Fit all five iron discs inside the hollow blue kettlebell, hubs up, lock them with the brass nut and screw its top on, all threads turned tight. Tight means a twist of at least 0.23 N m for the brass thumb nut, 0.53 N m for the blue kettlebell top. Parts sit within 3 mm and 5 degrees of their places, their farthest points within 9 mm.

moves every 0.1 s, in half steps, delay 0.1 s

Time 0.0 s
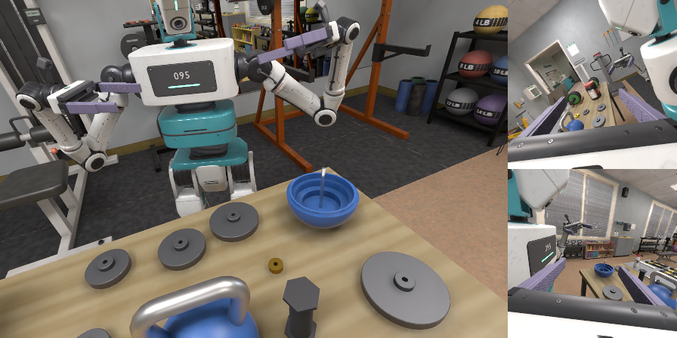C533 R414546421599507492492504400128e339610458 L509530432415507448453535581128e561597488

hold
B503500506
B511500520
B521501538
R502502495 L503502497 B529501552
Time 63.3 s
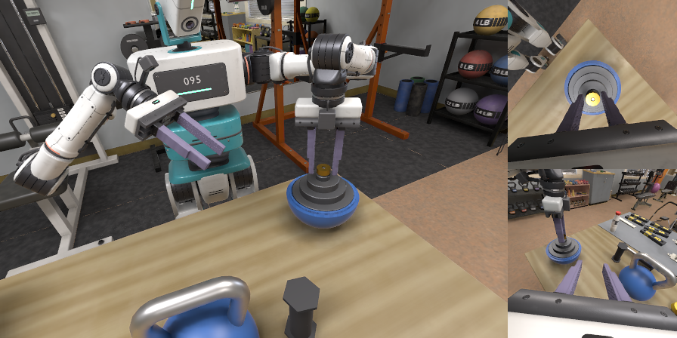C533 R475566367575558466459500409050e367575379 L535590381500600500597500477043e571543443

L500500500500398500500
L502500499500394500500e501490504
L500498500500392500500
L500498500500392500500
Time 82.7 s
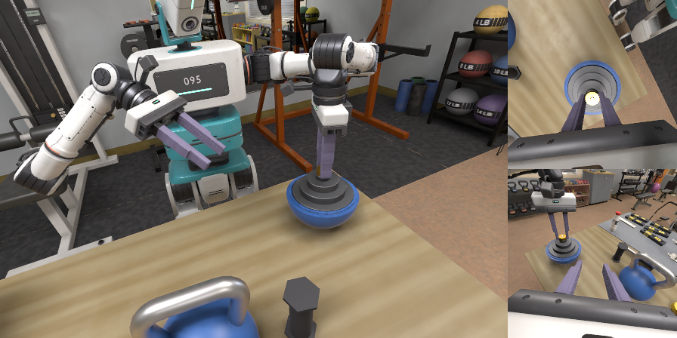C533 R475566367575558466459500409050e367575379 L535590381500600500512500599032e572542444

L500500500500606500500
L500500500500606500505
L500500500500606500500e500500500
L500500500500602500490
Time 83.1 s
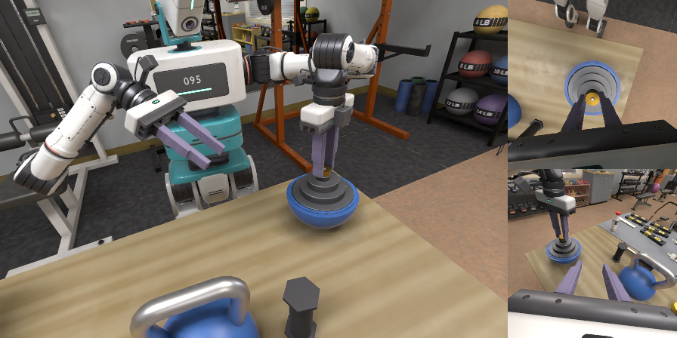C533 R475566367575557466459500409050e367575379 L535590381500600500572500569033e571543443

L500500500500580500500
L500500500500556500500
L500500500500536500500
L500500500500526500500
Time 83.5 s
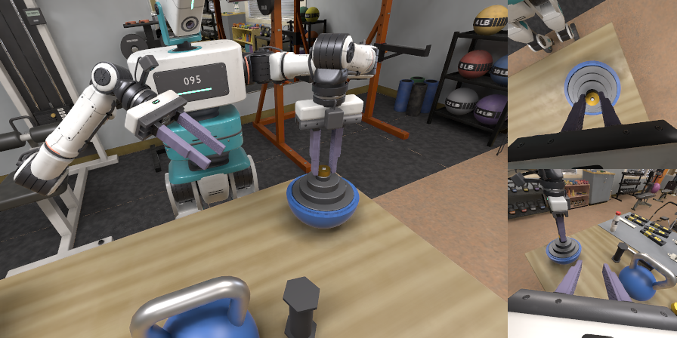C533 R475566367575557466459500409050e367575379 L535590381500600500600500507032e571543443

hold
hold
hold
L498500501500504500511
hold
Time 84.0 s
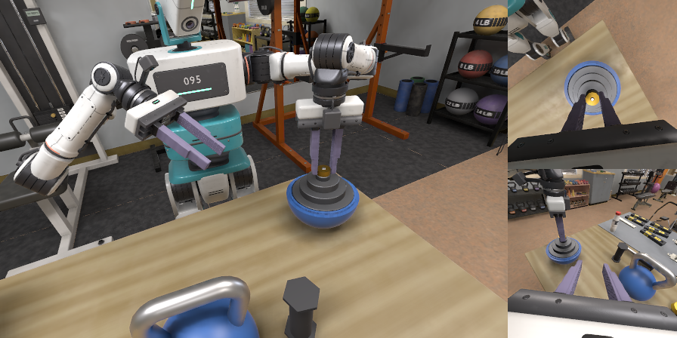C533 R475566367575558466459500409050e367575379 L535590381500600500600500497031e571543443

hold
hold
hold
L502500499
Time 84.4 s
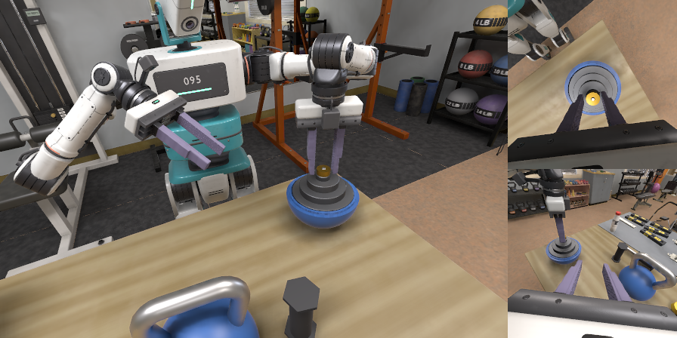C533 R475566367575558466459500409050e367575379 L535590381500600500600500495042e571543443

hold
hold
L500488500e501488504
L500474500e499474503
L500458500e496464501
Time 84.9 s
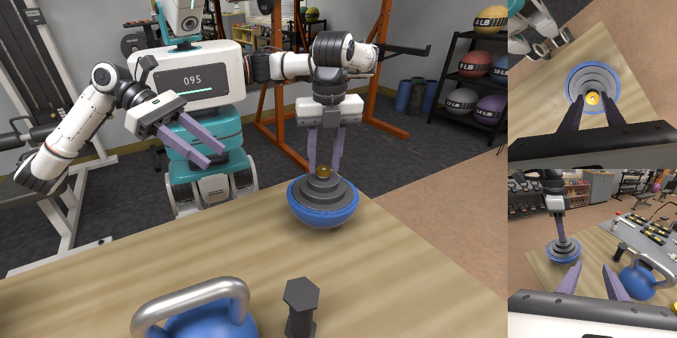C533 R475566367575557466459500409050e367575379 L535588381500600500600500495042e571542443

L500450500e494460500
L500456500e494464500
L500468500e497476503
L500484500e498488501
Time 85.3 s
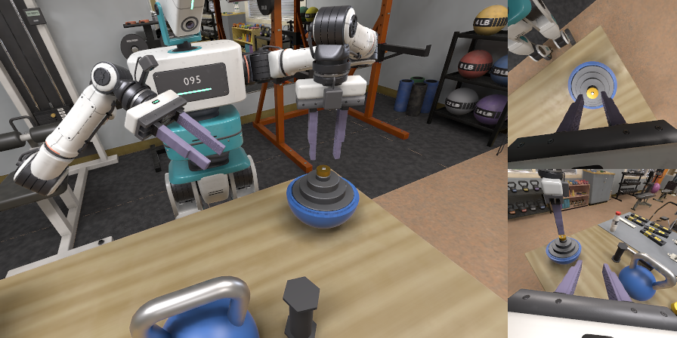C533 R475566367575557466459500409050e367575379 L535579381500600500600500495042e570534443

Le501498502
hold
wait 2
B501500507
B503500519
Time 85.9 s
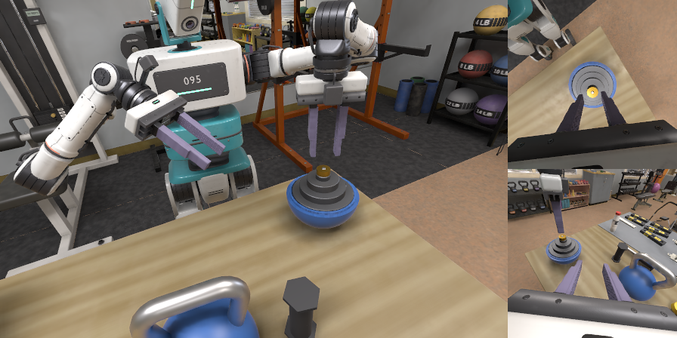C533 R475566367575558466459500409050e367575379 L535577381500600500600500495042e570533443

B505500533
L503500501 B507500545
R503500501 B508500556
R503500501 B509501564
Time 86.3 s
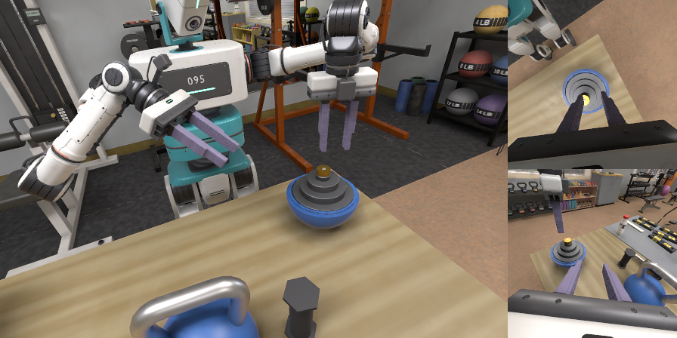C533 R485566369577557473467500405050e377575370 L544577388500600500600500504042e573533453

R503500501 B510501570
L503500501 B511501573
B511501574
B511501572
